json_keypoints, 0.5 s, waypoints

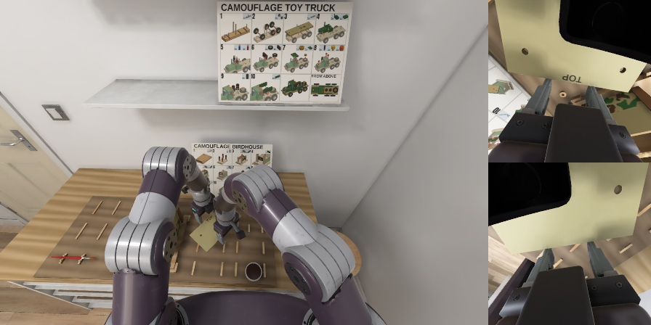R 396 77 103, 0 1 -100, 78 -62 -1, 64. L 479 181 109, 3 3 -100, -78 62 -1, 65. Base. Camera 26 3 868, 73 1 -69, 2 -100 0
{"right": {"points": [396.0, 75.9, 223.0, 362.8, 103.5, 103.4, 428.6, 51.1, 102.6]}, "left": {"points": [475.4, 177.3, 229.1, 446.1, 207.7, 109.0, 512.5, 154.7, 109.5]}, "base": [0.0, 0.0, 0.000]}

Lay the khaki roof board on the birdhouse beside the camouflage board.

{"right": {"points": [390.9, 111.2, 268.3, 364.5, 163.6, 155.6, 442.2, 132.3, 154.0]}, "left": {"points": [436.9, 221.8, 308.8, 409.2, 268.7, 193.8, 487.7, 237.4, 193.2]}, "base": [0.0, -0.4, 0.000]}
